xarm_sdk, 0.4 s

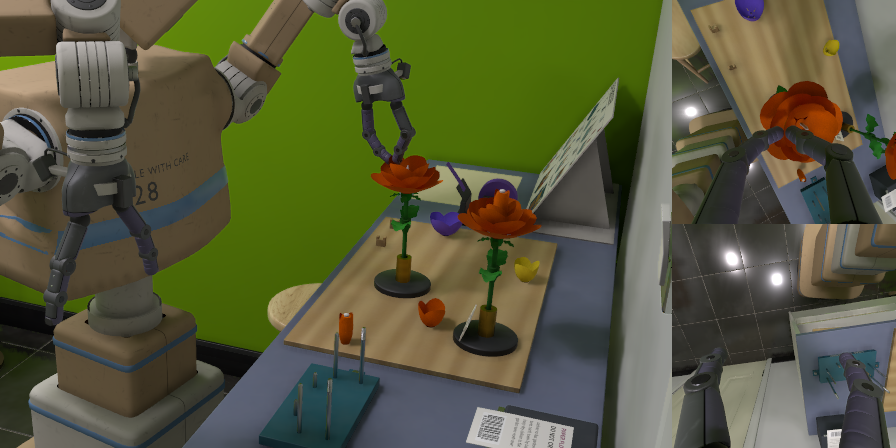R 332 -364 235, 0 0 -100, 0 100 0, 126, tips 0 -74 146, 0 74 147. L 371 264 242, 21 14 -97, 97 -15 19, 1, tips 0 10 146, 0 -8 147. Base. Camera 963 -981 651, -45 81 -36, 87 50 4
right.set_servo_cartesian([331.6, -363.9, 235.3, -180.0, -0.1, -180.0])
right.set_gripper_position(850)
right.move_thumb(0.0, -74.4, 146.1)
right.move_index(0.0, 73.7, 146.7)
left.set_servo_cartesian([371.1, 264.4, 241.7, 168.8, -9.9, 83.2])
left.set_gripper_position(7)
left.move_thumb(0.0, 9.9, 145.7)
left.move_index(0.0, -7.7, 146.8)
base.move(0.0, 0.0, 0.0)

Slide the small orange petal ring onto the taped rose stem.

right.set_servo_cartesian([331.7, -363.8, 235.3, -179.9, -0.1, -180.0])
right.move_index(0.0, 73.6, 146.8)
left.set_servo_cartesian([371.1, 264.4, 241.8, 168.8, -9.9, 83.2])
left.set_gripper_position(113)
left.move_thumb(0.0, 16.7, 145.8)
left.move_index(0.0, -17.3, 146.3)
base.move(0.2, 0.0, 0.0)
